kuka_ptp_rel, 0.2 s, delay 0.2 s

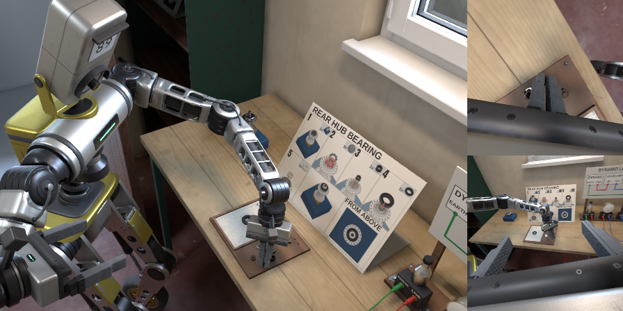R joints 16 64 48 103 -50 97 -32, 321 -373 441, 47 84 -26, 88 -46 10, 110. L joints 74 8 -88 57 -88 65 -45, 536 -33 26, 0 -37 -93, -100 0 0, 5. Torso joints 418. Base. Camera 664 -742 1019, -22 73 -65, 96 29 0

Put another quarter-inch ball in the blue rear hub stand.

L: PTP_REL {A1 3.23, A2 4.89, A3 -1.27, A4 9.20, A5 -2.41, A6 1.50, A7 2.08}
L: GRIP(0.0)
